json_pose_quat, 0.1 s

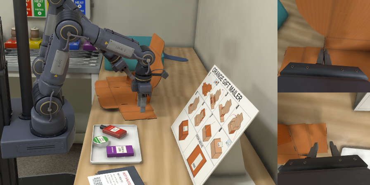R 435 -258 55, 0 9 -100, -1 -100 -9, 40. L 476 111 54, 65 0 -76, -1 -100 0, 2. Base. Camera 84 -1623 677, 22 90 -37, 97 -23 3
{"right": {"position": [0.435, -0.258, 0.055], "rotation": [0.045, -0.999, 0.005, 0.001], "gripper": 0.040}, "left": {"position": [0.476, 0.111, 0.054], "rotation": [0.000, 0.939, -0.004, 0.345], "gripper": 0.002}, "base": [0.000, 0.000, 0.000]}

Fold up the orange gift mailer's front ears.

{"left": {"position": [0.486, 0.112, 0.059], "rotation": [0.001, 0.963, -0.003, 0.269], "gripper": 0.000}}
